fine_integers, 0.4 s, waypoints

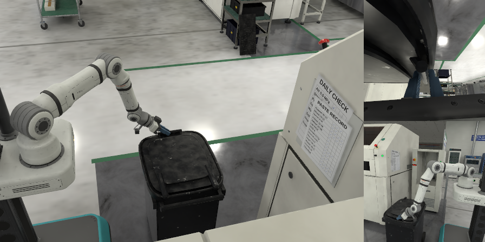R 636 350 627, 76 -6 -65, 0 100 -9, 16. Camera 306 -1070 1824, 22 76 -61, 97 -26 3
63614,34953,62689,-482,22740,-1053,1582

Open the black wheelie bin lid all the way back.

63621,34714,64450,-281,22739,-615,0
